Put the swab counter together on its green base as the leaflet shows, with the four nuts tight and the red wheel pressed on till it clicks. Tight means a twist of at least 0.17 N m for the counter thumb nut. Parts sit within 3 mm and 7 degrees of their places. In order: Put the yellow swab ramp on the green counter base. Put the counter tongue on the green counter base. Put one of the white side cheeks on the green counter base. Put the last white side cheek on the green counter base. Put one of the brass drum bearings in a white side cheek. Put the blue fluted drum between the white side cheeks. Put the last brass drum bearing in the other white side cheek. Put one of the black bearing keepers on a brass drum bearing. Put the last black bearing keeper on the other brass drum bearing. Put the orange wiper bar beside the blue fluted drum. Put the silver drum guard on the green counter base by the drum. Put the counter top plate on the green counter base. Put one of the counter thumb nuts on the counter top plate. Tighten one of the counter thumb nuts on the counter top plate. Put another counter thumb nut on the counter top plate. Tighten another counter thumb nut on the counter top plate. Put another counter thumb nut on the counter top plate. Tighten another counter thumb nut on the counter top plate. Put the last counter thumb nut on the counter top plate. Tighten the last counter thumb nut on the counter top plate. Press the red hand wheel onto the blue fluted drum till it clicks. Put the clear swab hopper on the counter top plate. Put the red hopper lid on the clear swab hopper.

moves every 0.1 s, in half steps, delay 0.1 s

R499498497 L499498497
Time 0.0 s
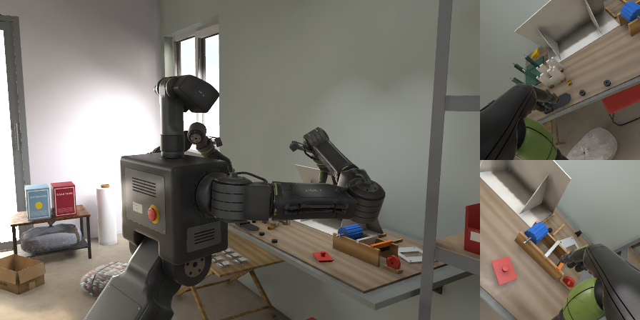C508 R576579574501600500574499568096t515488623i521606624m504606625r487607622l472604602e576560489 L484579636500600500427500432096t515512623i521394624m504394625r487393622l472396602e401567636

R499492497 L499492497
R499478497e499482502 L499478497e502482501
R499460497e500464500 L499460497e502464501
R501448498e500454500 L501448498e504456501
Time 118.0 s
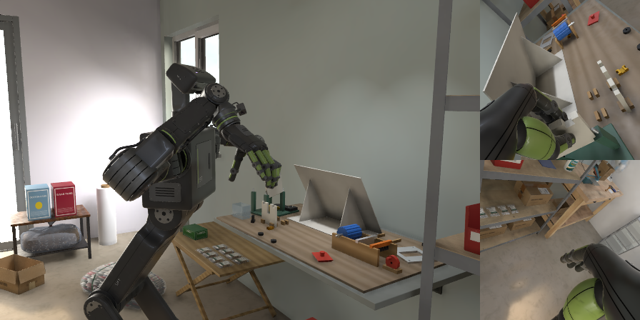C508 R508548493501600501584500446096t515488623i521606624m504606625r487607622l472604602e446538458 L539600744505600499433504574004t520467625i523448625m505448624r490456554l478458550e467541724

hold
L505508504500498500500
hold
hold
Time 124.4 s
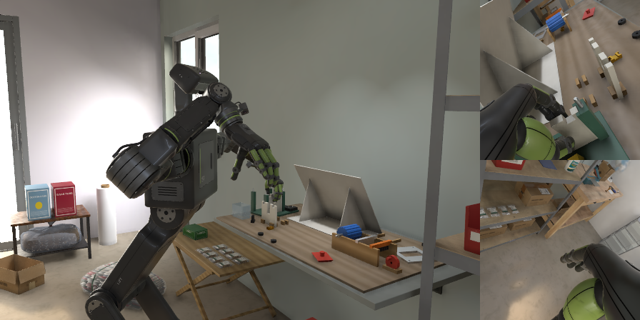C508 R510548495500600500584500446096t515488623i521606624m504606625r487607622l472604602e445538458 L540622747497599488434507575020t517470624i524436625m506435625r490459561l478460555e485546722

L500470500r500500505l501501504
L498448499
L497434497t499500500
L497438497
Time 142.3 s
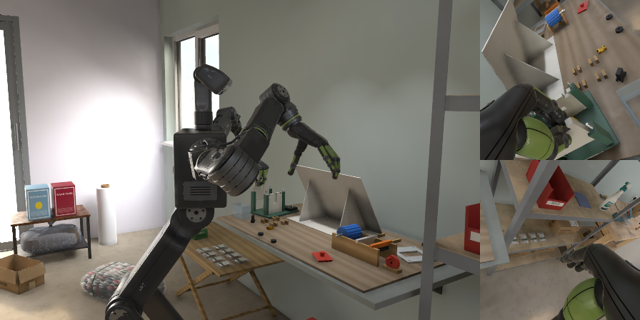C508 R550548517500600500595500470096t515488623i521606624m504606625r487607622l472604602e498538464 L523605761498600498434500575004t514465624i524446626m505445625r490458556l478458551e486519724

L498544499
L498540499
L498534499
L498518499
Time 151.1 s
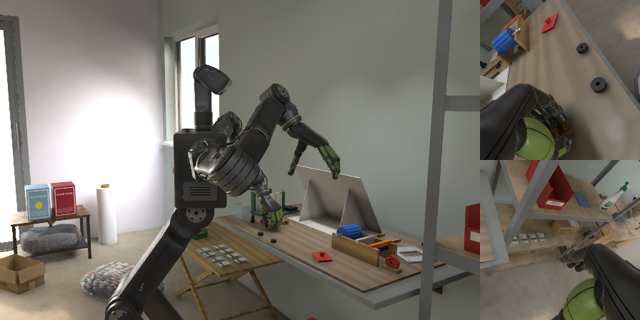C508 R550548516500600500595500470096t515488623i521606624m504606625r487607622l472604602e498538464 L532638688500600500439500579017t516466623i521435625m504433625r488433622l472431609e488525726

L498500499t499506501i500499500m500501500r500501500l500501500
Lt499508502m500500501r500499500
L500500500r500498500l500498500
L500500500t500502501
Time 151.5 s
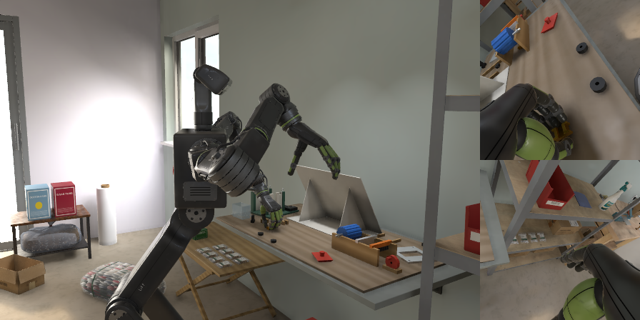C508 R550548516500600500595500470096t515488623i521606624m504606625r487607622l472604602e498538464 L532639688500600500439500579023t515472624i521434625m504434625r487434622l472433609e488525726

hold
Lt500499500
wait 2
Lt500495500i500504500m500505500r500505500l500505500
Lt500495500
Lt500495500m500505500
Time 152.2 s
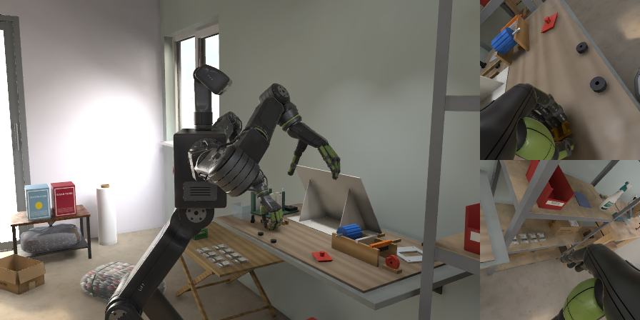C508 R550548516500600500595500470096t515488623i521606624m504606625r487607622l472604602e498538464 L532639688500600500439500579022t515471624i521435625m504435625r487435622l472433609e488525726

Lt500498500i500499500m500501500r500502500
Lt501492497i500503499m500502499r500504500l501504500
Lt502484494i500507498m500504498
Lt502482493i499510497m500505497
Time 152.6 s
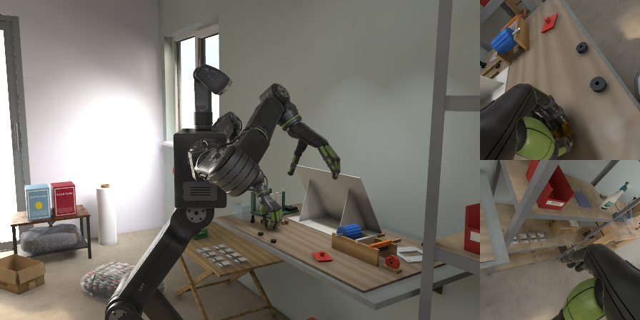C508 R550548516500600500595500470096t515488623i521606624m504606625r487607622l472604602e498538464 L532639688500600500439500579014t515467624i521437625m504438625r487439622l472437609e488525726

Li499510497m500506497l500501500
Lt501483494i499512496m500507497
Lt501482493i500513496
hold
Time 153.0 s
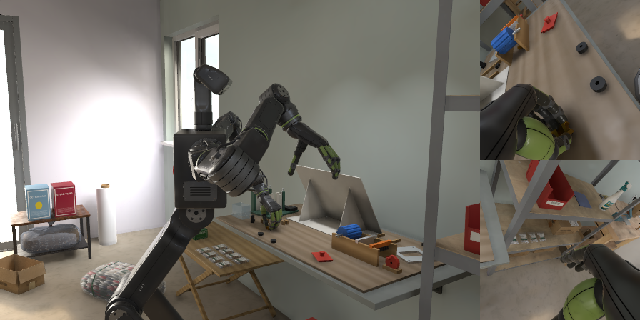C508 R550548516500600500595500470096t515488623i521606624m504606625r487607622l472604602e498538464 L532639688500600500439500579011t516464623i521437625m504439625r488442622l473440609e488525726

Li500512496r500501500
L500494500t501490497i499508498m501504499
L500488500i499507498
L498484499t500491498
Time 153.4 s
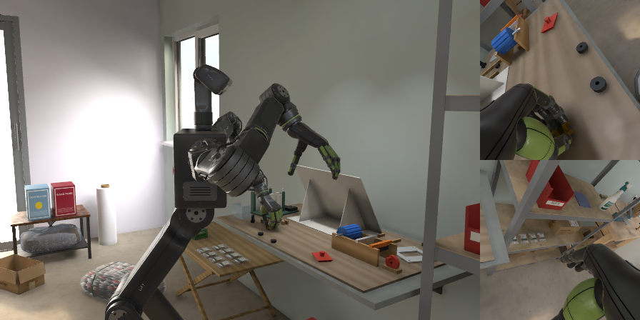C508 R550548516500600500595500470096t515488623i521606624m504606625r487607622l472604602e498538464 L532638688500600500439500579011t515465623i521438625m504439625r488443622l473440609e488525726

L498486499t500492498i500506498
L501488498t500492498m500503499
Lt500493498i500504499
L498498499t500494498m500502499
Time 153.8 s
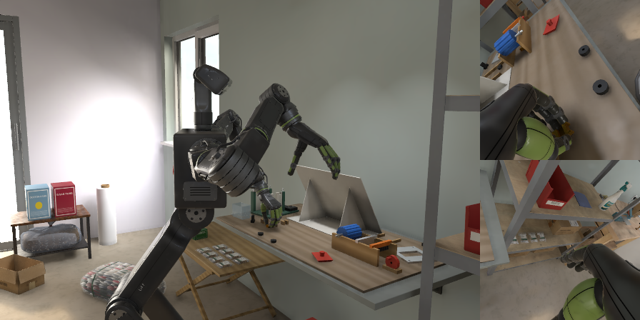C508 R550548516500600500595500470096t515488623i521606624m504606625r487607622l472604602e498538464 L533636688500600500438500579012t515466624i521438625m504439625r488443622l473440609e488522725

Li500503499
Lt500495498
hold
L500494500t501494498
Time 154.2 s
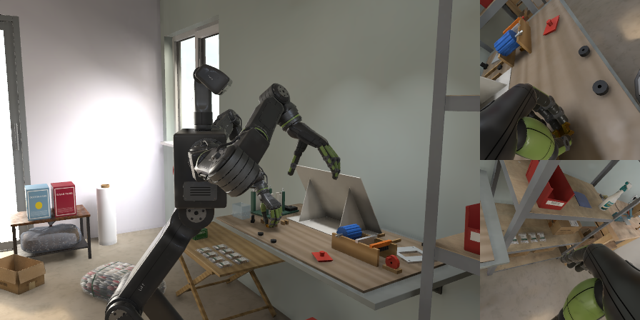C508 R550548516500600500595500470096t515488623i521606624m504606625r487607622l472604602e498538464 L532636688500600500438500579013t515466624i521438625m504439625r488443622l473440609e487522725

L499478502t501491498i500504499m500503499
L502456507t501489497i500505499
L503434520500502500500i499506499
L504416536i499507498m500504499l500501500
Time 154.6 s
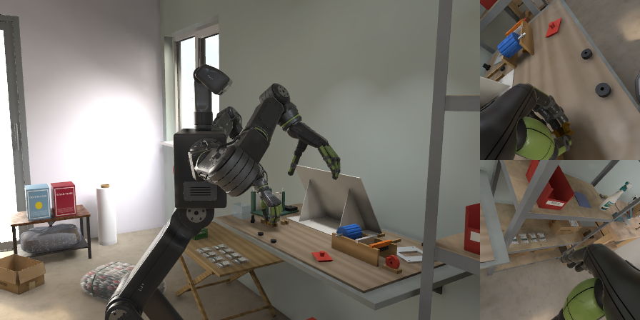C508 R550548516500600500595500470096t515488623i521606624m504606625r487607622l472604602e498538464 L533631689500600500438500579012t515466624i521438625m504439625r488443622l473440609e487518724

L505402546502502501500r500501500
L508398556502502501500m500505498
L511408570
L513424588499502502500t500491497
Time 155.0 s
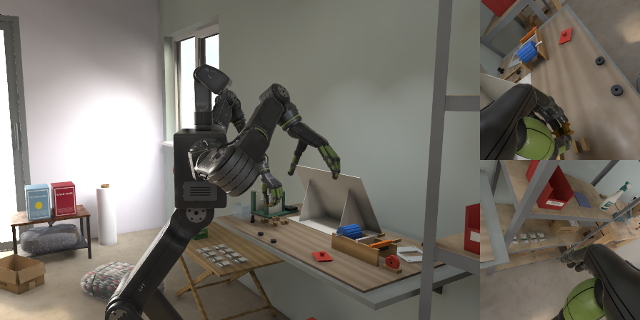C508 R550548516500600500595500470096t515488623i521606624m504606625r487607622l472604602e498538464 L534612698500600501440499580012t515466624i521438625m504439625r488444622l473441609e486499714

L516452603499504502500t500492498i500506498m500503499
L518480615
L519502619502502501500i500505499
L519514618t501492498e530560534
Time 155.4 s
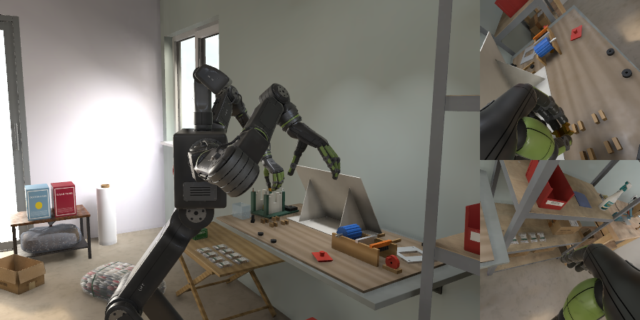C508 R550548516500600500595500470096t515488623i521606624m504606625r487607622l472604602e498538464 L537600719499600500441499581012t515466624i521439625m504439625r488444622l473441609e488496712

L517522606502502501500t501493498i500504499
L513524588t500494498m500502499
L508518560t500495499i500503499
L504512537t500497499i500502499
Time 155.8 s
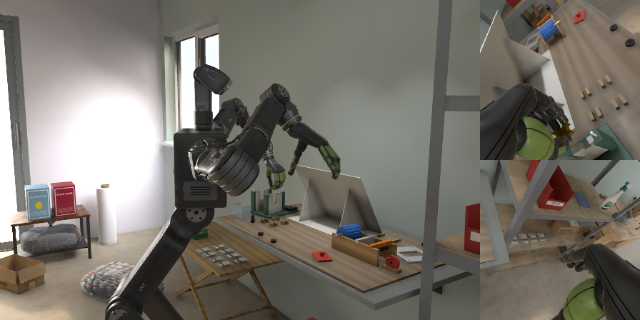C508 R550548517500600500595500470096t515488623i521606624m504606625r487607622l472604602e498538464 L541605742498600501442498582013t515466624i521438625m504439625r488444622l473441609e493510719

L501504515
Lm500501500
hold
Lt501494499i500503500
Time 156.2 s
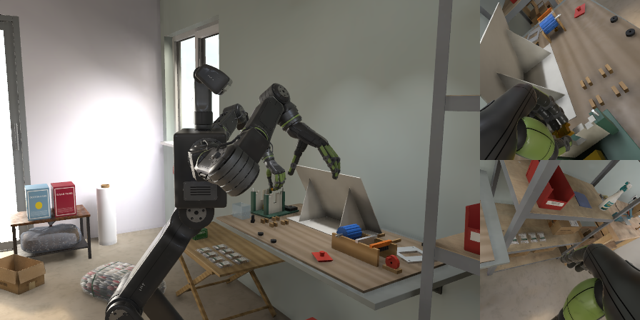C508 R550548517500600500595500470096t515488623i521606624m504606625r487607622l472604602e498538464 L542607747498600501442498582013t515467624i521438625m504439625r488444622l473441609e494515721

Lt501493498i500503499m501502499
L500498500l500501500
L500500500503500499500t500495499i500504499m500503499
L500506500505500498500t500496499
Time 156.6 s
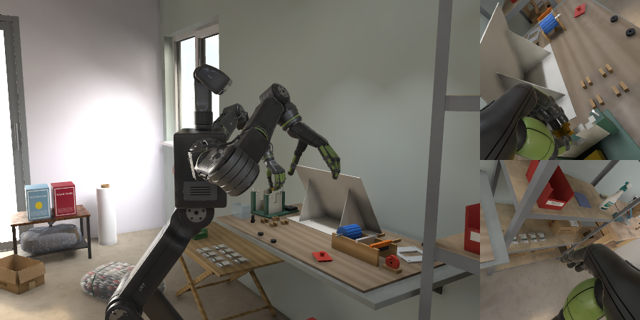C508 R550548517500600500595500470096t515488623i521606624m504606625r487607622l472604602e498538464 L542607747498600502442498582013t515466624i521438625m504439625r488444622l472442609e494515721

L500506500506500496500t500494499
hold
Lt500495499i500503499m500502499
L498498499t500496499i500502499
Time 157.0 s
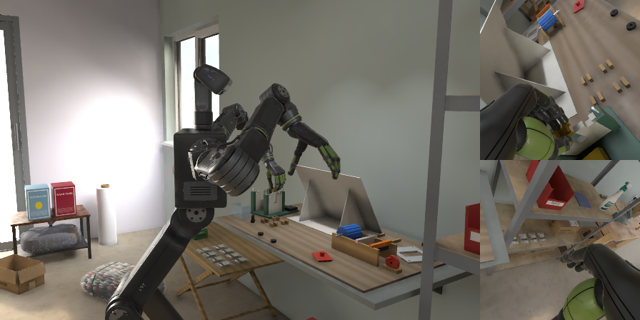C508 R550548517500600500595500470096t515488623i521606624m504606625r487607622l472604602e498538464 L542608747500600504442497581013t515467625i521439625m504440625r488444622l472442609e493515721

Lm500501499
L498500499501502504500t500497499
L501504498500502506500i500501500m501501500
L501508496499502508500
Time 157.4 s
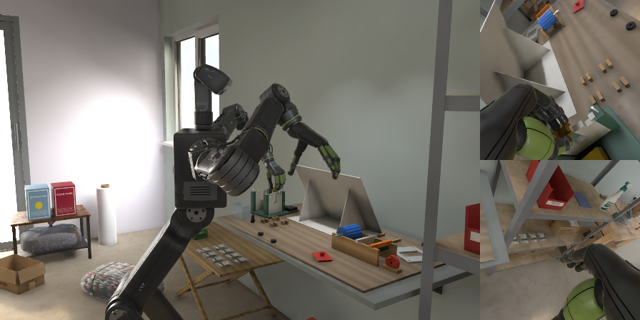C508 R550548517500600500595500470096t515488623i521606624m504606625r487607622l472604602e498538464 L542608747499600505443496582013t515467625i521438625m504439625r488444622l472442609e494515721

L499506497t500495499i499502500
L500500500501500503500i499503499
L499498497
L499500497t501498499
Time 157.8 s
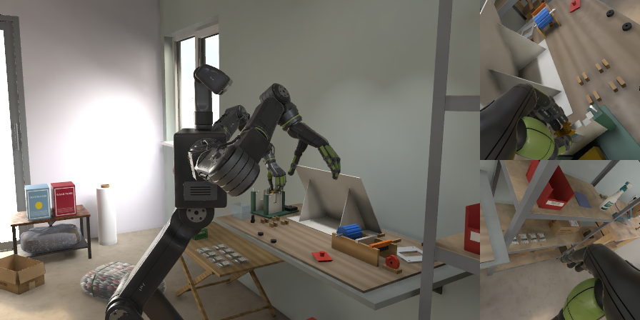C508 R550548517500600500595500470096t515488623i521606624m504606625r487607622l472604602e498538464 L542610747495600504443494582012t515466624i521438625m505440626r488444622l472442609e497517721

Li500502500
L500500500
Lt501496499
L497500501i500503499
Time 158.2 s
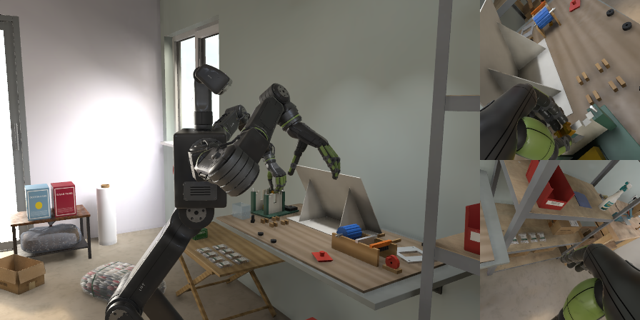C508 R550548516500600500595500470096t515488623i521606624m504606625r487607622l472604602e498538464 L543610747495600505443493582013t515467624i521438626m505440625r488444622l472442609e497517721

hold
hold
L496502499
L497502497
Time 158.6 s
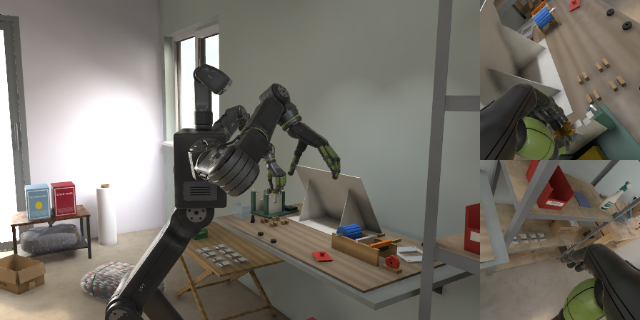C508 R550548516500600500595500470096t515488623i521606624m504606625r487607622l472604602e498538464 L542610747495600505443493582012t515466624i521438625m505440625r488444622l472442609e497517721

hold
Lt501495499i500503499m500502499
L499502497
L501502498
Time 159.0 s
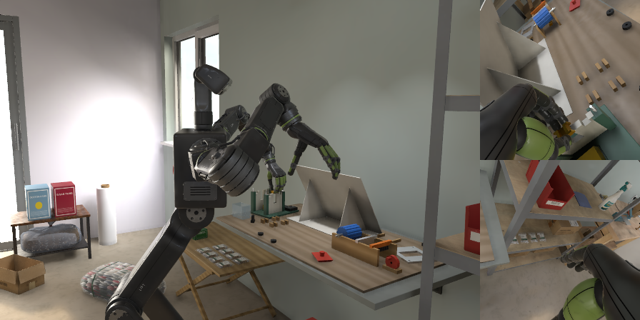C508 R550548516500600500595500470096t515488623i521606624m504606625r487607622l472604602e498538464 L542610747495600505443493582012t515466624i521439625m505440625r488444622l472442609e497517721

Li500503499
L498502499t501494499
hold
L498504499
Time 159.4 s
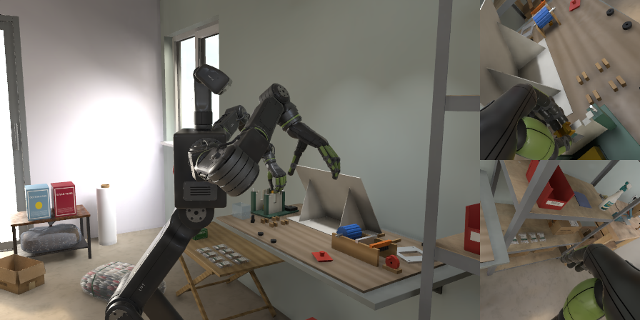C508 R550548516500600500595500470096t515488623i521606624m504606625r487607622l472604602e498538464 L543610747495600505443493582012t515467624i521439625m505440625r488444622l472442609e497517721

hold
Lt501495499
L496502499t501496499i500502500m499501500
Lm499500500
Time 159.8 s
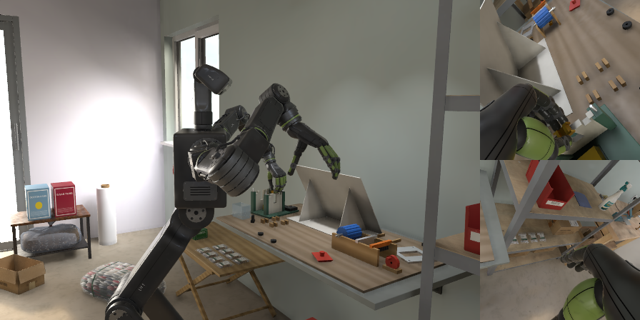C508 R550548516500600500595500470096t515488623i521606624m504606625r487607622l472604602e498538464 L543610747495600505443493582012t515467625i521439625m504440625r488444622l472442609e497517721

hold
Lt501497499i500502499
L498500499i500501499
L498494499t501498500i500501500
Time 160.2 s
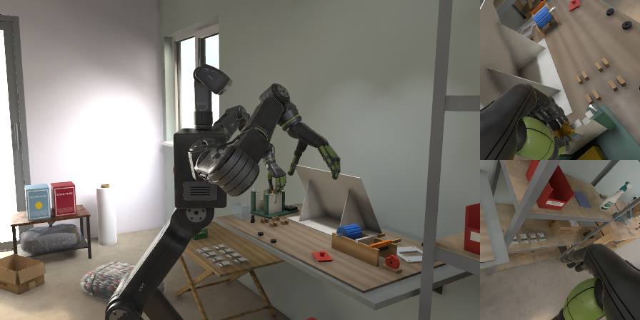C508 R550548516500600500595500470096t515488623i521606624m504606625r487607622l472604602e498538464 L542610747495600505443493582013t515467624i521438625m504440625r488444622l472442609e497517721

L499490497t501496499i500502500
Lt501493498i500504499
Lt500496499i500503499
hold
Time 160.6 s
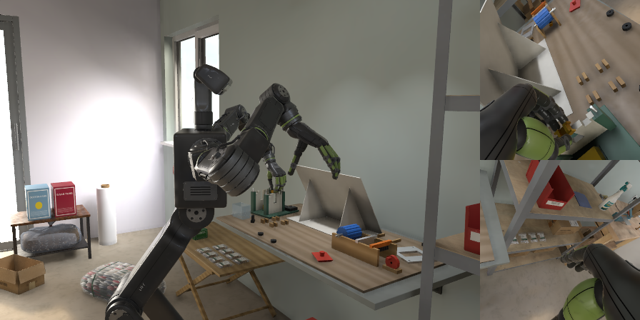C508 R550548517500600500595500470096t515488623i521606624m504606625r487607622l472604602e498538464 L542610747495600505443493582012t515466624i521438625m503440625r488444622l472442609e496516721

Lm501502500
L498492499
L498484499m500501500
L498478499t500497499
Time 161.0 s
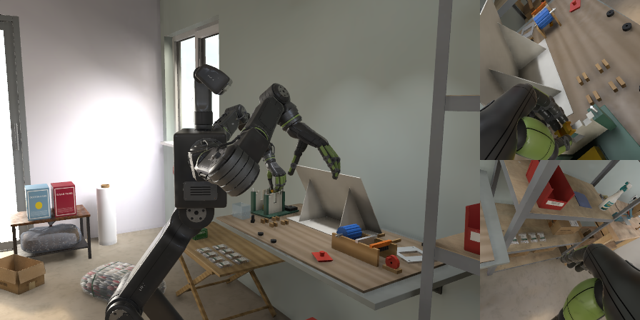C508 R550548517500600500595500470096t515488623i521606624m504606625r487607622l472604602e498538464 L542609747495600505443493582012t515466624i521438625m504440626r488444622l472442609e496516721

L499476497t500498500i500502500
L499476497
L499478497i500501500
L499484497
